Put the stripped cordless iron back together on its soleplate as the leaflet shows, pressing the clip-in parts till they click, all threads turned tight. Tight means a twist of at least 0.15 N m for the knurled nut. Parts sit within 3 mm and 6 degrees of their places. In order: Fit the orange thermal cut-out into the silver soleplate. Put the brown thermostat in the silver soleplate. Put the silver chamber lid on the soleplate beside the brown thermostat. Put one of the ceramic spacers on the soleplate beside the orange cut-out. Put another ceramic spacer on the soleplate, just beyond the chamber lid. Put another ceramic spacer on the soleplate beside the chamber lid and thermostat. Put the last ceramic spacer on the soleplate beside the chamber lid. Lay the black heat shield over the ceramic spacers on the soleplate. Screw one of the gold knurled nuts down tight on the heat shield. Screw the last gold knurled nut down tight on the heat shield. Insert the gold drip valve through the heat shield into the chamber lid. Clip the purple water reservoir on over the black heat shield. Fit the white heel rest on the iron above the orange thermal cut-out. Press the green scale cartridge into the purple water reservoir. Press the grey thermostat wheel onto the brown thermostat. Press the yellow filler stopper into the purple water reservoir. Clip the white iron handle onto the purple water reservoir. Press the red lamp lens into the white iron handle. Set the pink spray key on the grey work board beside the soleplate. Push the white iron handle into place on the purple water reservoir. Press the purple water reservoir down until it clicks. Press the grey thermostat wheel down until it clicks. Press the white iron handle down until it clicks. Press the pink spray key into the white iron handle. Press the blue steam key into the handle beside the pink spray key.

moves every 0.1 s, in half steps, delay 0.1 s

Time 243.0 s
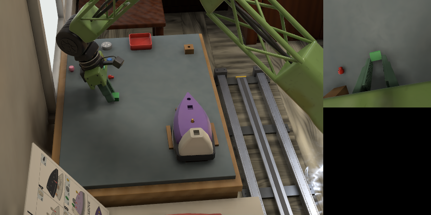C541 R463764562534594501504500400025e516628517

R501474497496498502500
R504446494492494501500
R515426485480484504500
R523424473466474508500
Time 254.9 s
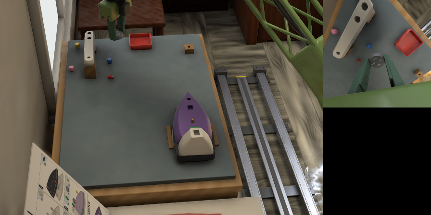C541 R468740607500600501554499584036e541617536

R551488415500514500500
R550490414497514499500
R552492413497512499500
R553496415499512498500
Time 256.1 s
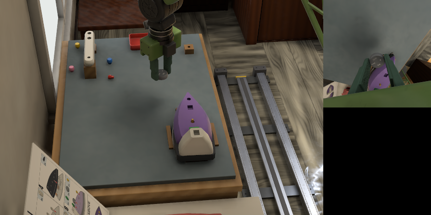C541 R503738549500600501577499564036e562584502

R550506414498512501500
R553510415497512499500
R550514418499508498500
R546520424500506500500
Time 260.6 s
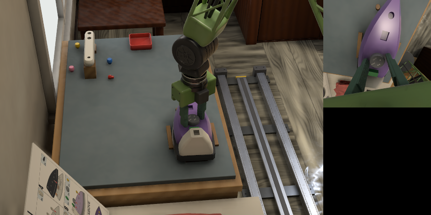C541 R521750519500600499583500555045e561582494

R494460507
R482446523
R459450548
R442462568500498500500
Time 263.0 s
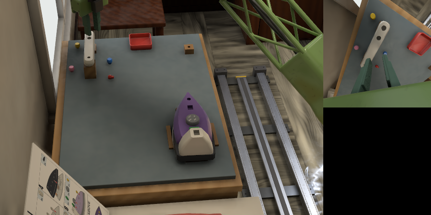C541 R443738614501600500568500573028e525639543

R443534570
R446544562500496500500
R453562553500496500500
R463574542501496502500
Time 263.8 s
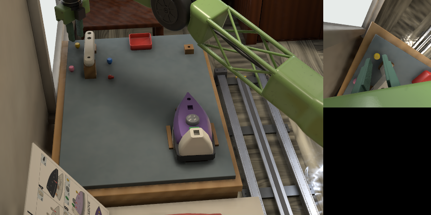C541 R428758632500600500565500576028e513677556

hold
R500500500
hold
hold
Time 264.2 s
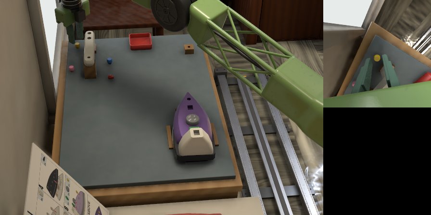C541 R428759632500600500565500576028e513677556

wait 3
R503512497
R504524494
R502526495
R499520498
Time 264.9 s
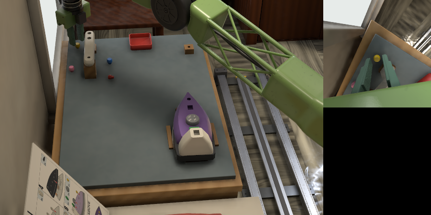C541 R429762631500600500565500576028e513676556

R500510500
R500504500
hold
R500500500500500500481
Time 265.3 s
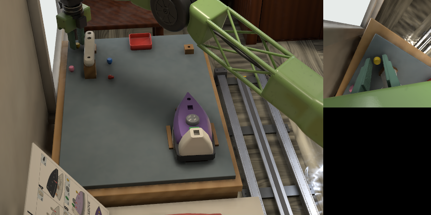C541 R429764631500600500565500576028e513677556

hold
R500500500
hold
hold
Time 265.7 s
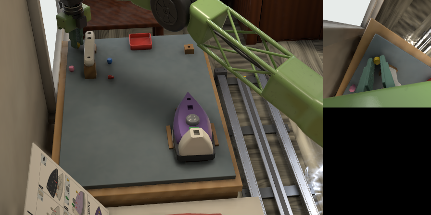C541 R429764631500600500565500576016e513677556

hold
hold
hold
R500472500
R502440499
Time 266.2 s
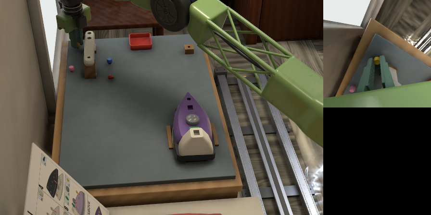C541 R429764631500600500565500576016e513676555

R508414492
R515406485
R529406470
R543418458
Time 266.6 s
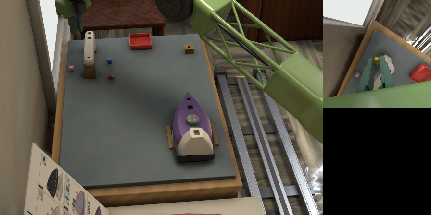C541 R431745629500600500565500576016e518660551

R555446446
R565470438499502498500
R570486434
R574494429
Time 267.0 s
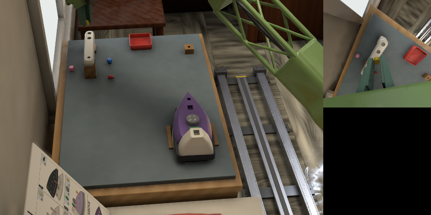C541 R444734616500600500565500576016e528634541

R577498426
R575498427
R575500427
R575500427500502500500
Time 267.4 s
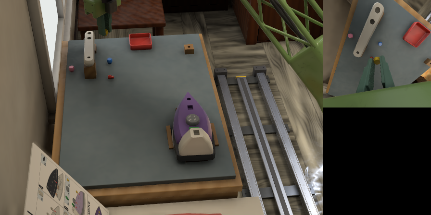C541 R461734600500600500565500576016e539615531

R575498427
R575498427
R575500427
R576498429
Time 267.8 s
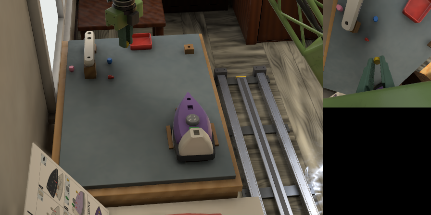C541 R478734583499600501566500575016e549600521

R576498429
R575498427
R575500427
R576500429
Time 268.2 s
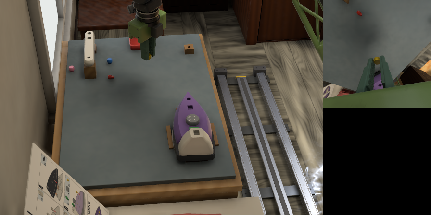C541 R494734567499600501566500575016e559589511

R576502429499502498500
R575504427
R571522431
R563540439
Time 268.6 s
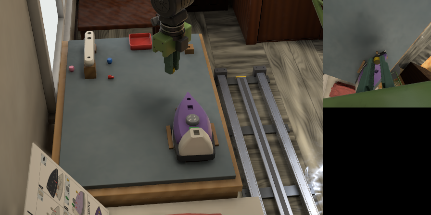C541 R511735550500600501567500575016e568582503

R542548460
R520544481
R505534496
R500520500
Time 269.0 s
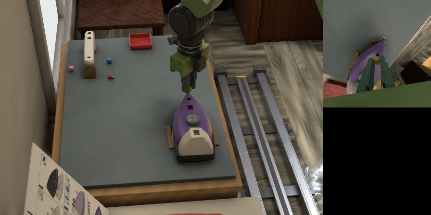C541 R519745543500600500567500575016e565583504

R500508500
hold
hold
hold
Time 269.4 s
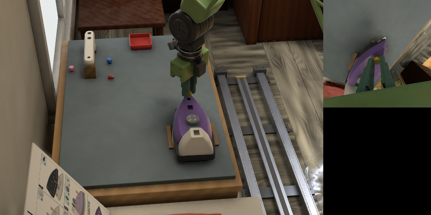C541 R519747543500600500567500575016e564584505

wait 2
R502508499
R503516501498500501500
R501518502
R501516502
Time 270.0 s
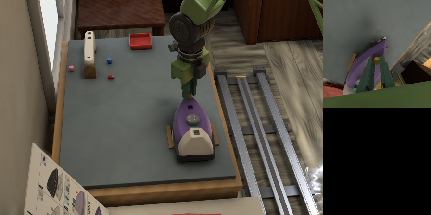C541 R519750543500600499567500575016e563585507

R500510500
R500504500
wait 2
R500506500
R500512500
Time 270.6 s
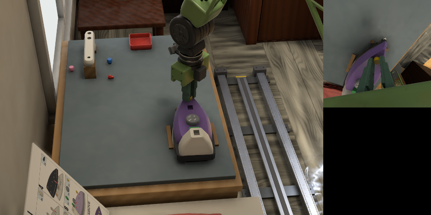C541 R519751543500600500567500575016e562586508

R500518500
R500522500
R500522500
hold
R500512500
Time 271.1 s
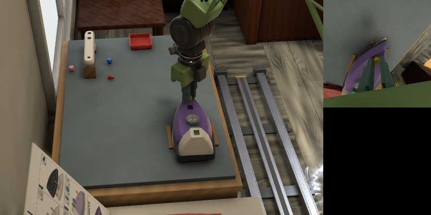C541 R519751543500600500567500575015e562586508

R500502500
R500500500
hold
hold
R500500500500500500510
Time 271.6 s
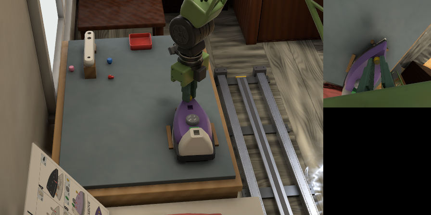C541 R519751543500600500567500575016e562586508

hold
hold
hold
R497486503
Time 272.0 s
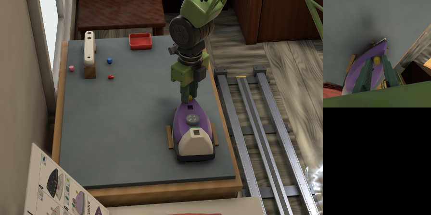C541 R519751543500600500567500575026e562586508

R492462508
R477448523500504500500
R454450546500510500500
R433462563500516500500
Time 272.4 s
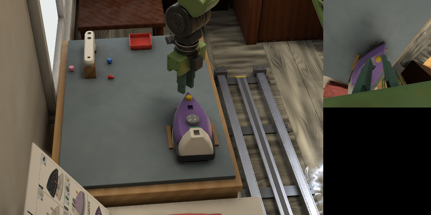C541 R514741549500600500569500572026e565584506

R428474570500520500500
R425484573500522500516
R425490573500524500500
R425494573500524500500
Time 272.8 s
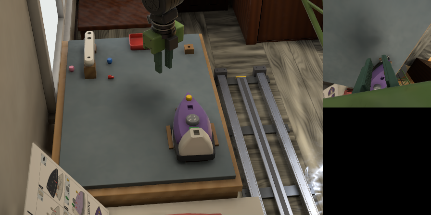C541 R497737565500600499580500559034e558591513

R425496573503524501500
R425498573503524501500
R425500573501524502500
R425502573501524502500
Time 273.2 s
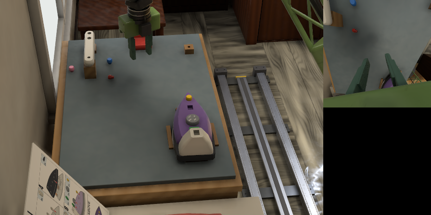C541 R481736581500600499590500543042e549601522

R425502573500522500500
R425504573500522500500
R423508574501524502500
R424508571503524501500
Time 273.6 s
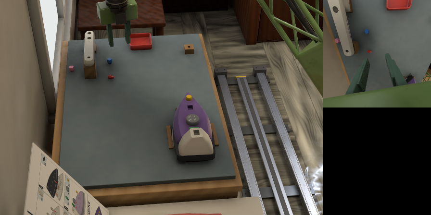C541 R464737598500600499596500526042e539616532

R424508571503524501500
R424514571501520502500
R426520571501516502500
R438526559500512500500
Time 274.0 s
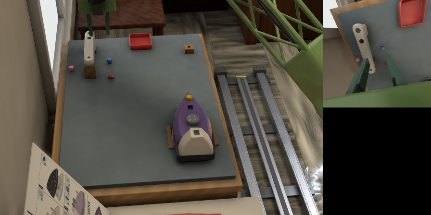C541 R447739614500600499599500511042e528635542

R460530539
R480526519503502501500
R492518508
R498510501
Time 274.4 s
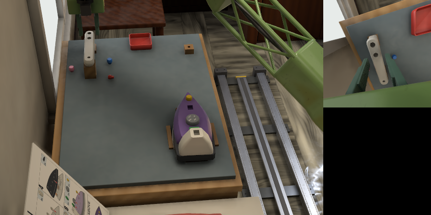C541 R441745619500600500600500508042e523645546

hold
hold
hold
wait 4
R499522498
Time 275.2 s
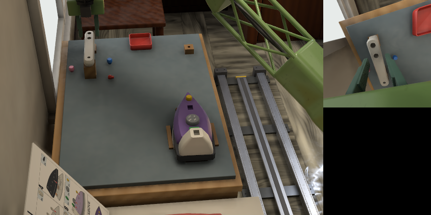C541 R442745619500600500600500508042e523645546

R498542496498498501500
R497546497
R499534498
R500520500
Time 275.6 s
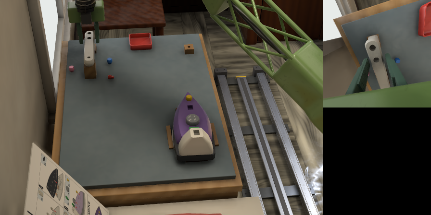C541 R441753619500600499600500509042e522649547

hold
R500500500
R500498500500500500480
R500500500
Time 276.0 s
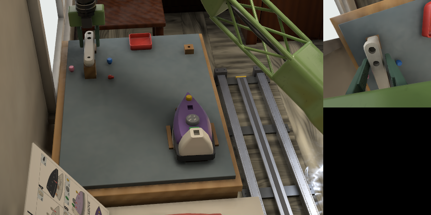C541 R441755619500600499600500509042e522649548

hold
hold
hold
hold
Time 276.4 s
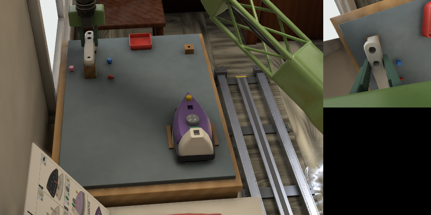C541 R441755619500600499600500509032e522649548

hold
hold
R500472500
R503444497
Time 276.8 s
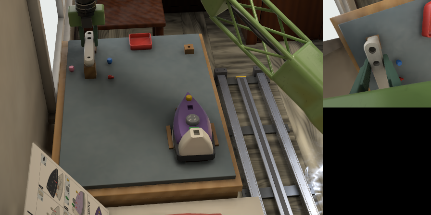C541 R441755619500600499600500509031e522648547

R517424480
R532422463
R548432445
R557450435500502500500
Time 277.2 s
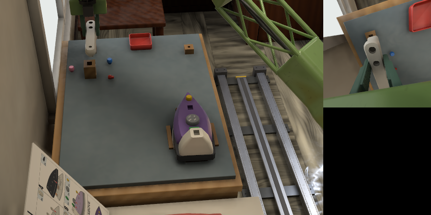C541 R446738613499600500600501509031e529632540

R563466428
R566474424
R567482422
R567486422
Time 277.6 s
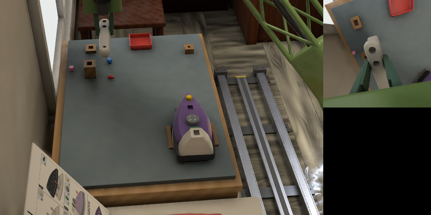C541 R460732597499600500600501508031e540612528

R568488424
R568492424
R567496422497502499500
R567498422
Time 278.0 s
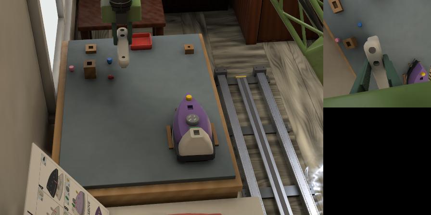C541 R475730579499600500600501508031e550598517

R567498422
R569498421499500498500
R569500421
R568502424
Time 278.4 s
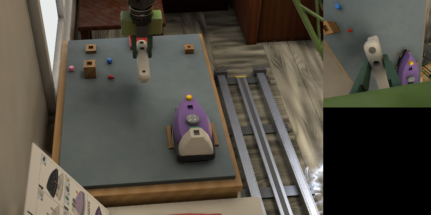C541 R490730561499600500600501507031e559588507

R565502423
R567504422
R567506422
R566508424497502499500
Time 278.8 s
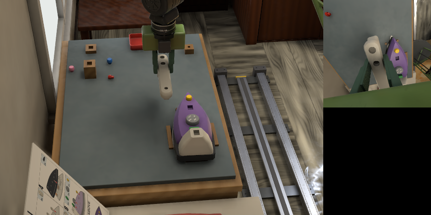C541 R505731544499600500600501507031e568580497

R564514425
R559518429
R544524449
R527526471
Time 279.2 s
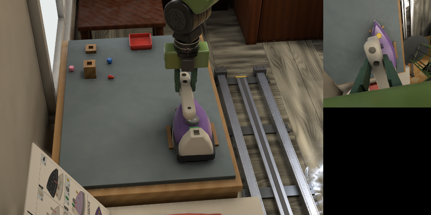C541 R518734528500600499600500506031e572576491

R511522489
R503512497
R500504500
hold
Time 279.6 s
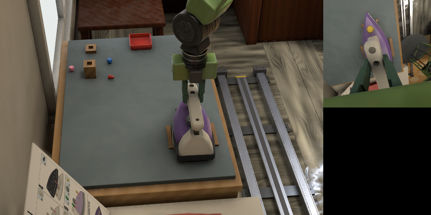C541 R521738525500600499600500506031e571576491

hold
R498500501
hold
R500500500
hold
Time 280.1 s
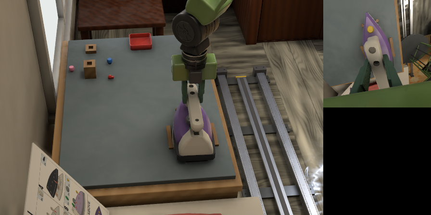C541 R521738525500600499600500506031e571577492

hold
R500508500502500499500
R500516500
R498520501
R500518500
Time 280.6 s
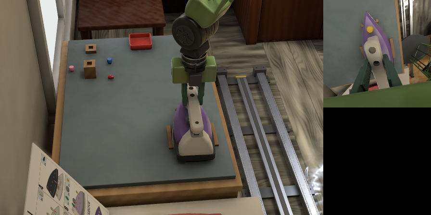C541 R520741526500600499600500506031e568578493

R500512500
R500506500
hold
hold
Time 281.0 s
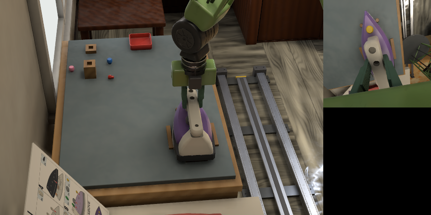C541 R520743525500600499600500506031e567579493

R500504500
R500508500
R500514500
R500518500
R500522500500500500500
R500528500
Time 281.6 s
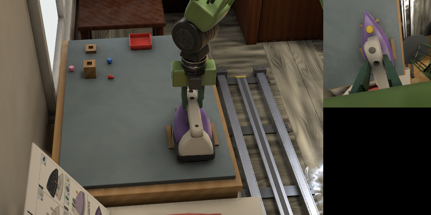C541 R520743525500600499600500506031e567579494

hold
R500524500
R500514500
R500502500
R500500500
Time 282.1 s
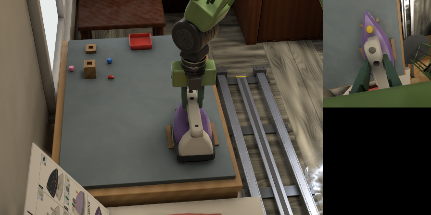C541 R520743525500600499600500506031e567579493

hold
hold
R500500500500500500510
R500500500500500500509
hold
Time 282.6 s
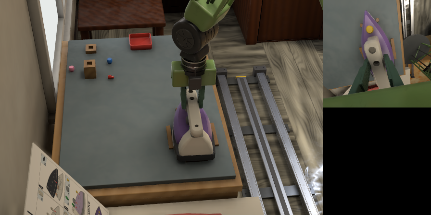C541 R520743525500600499600500506040e567579494

hold
R500484500
R500458500
R485444515502506499500
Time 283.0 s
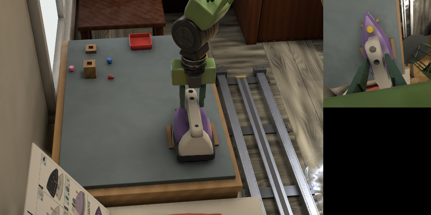C541 R520738525500600499600500506040e570577491

R454448546501516497500
R430462566500530496500
R424478576500544496500
R421488579502554495483
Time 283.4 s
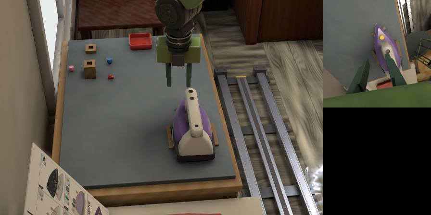C541 R507729538503600500599497484040e568579495

R420496582504558494500
R418498578504558494500
R418500578505558496500
R419504580507556495500
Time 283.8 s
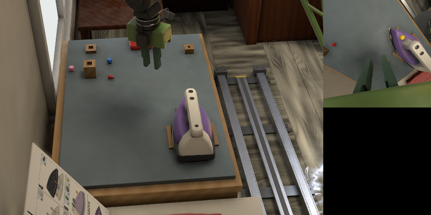C541 R489728556507600500582494442023e555589505

R421508579507556495500
R420518577507558495500
R422526577508558494500
R426540572508556494500
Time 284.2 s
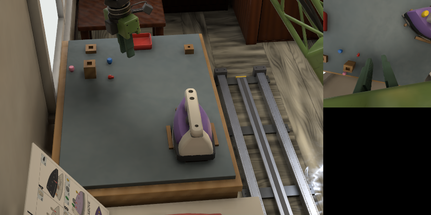C541 R472732574513599500548494413023e541604517

R433556568509556496500
R444574557509552496500
R459592541509544496500
R474586526507530497500
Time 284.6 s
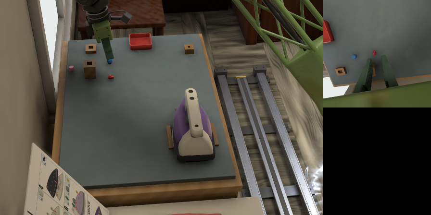C541 R459747586517599501511499401023e527623527

R488566512504516498500
R497542503
R502524499
R502510499
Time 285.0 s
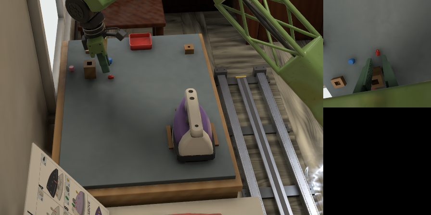C541 R458758588518598501504500400023e523630530

hold
hold
R500500500
hold
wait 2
